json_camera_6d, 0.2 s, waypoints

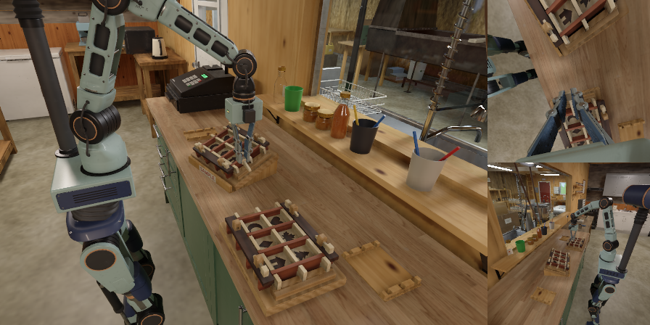R -2 -22 946, -1 87 49, 93 -18 34, 13. Base. Camera 650, 2 -87 -49
{"arm": {"position": [-0.002, -0.022, 0.946], "rotation": [-0.379, -0.463, 0.802, 0.925, -0.177, 0.335], "gripper": 0.013}, "base": [0.000, 0.000, 0.000]}

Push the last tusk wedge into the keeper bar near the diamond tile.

{"arm": {"position": [-0.022, 0.007, 0.907], "rotation": [-0.387, -0.458, 0.800, 0.922, -0.173, 0.346], "gripper": 0.006}, "base": [0.000, 0.000, 0.000]}
